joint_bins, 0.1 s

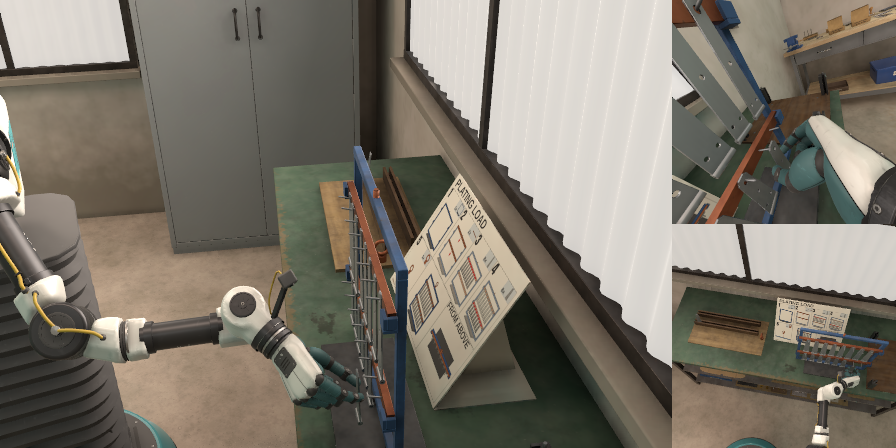R joints 19 42 71 -17 -52 135, 537 -675 911, 80 -25 -54, -29 -96 2, 10, tips 15 30 124, 15 65 125, 7 44 68, -10 41 60, -22 40 55. Torso joints 315. Base. Camera 217 -1431 1681, 32 81 -49, 92 -38 -3

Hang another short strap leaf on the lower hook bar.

132 126 124 127 130 127 0 128 128 128 128 128 128 128 128 128 128 128 128 128 128 128 128 128 128 128
